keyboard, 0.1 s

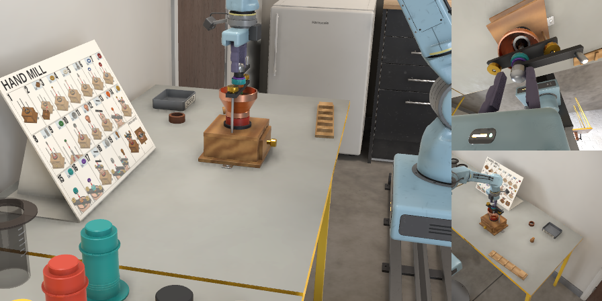R 42 329 1482, 0 100 0, 37 0 93, 36. Base. Camera 1312, 1 35 94, 100 -2 0

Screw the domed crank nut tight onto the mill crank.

> a1 w2 q7
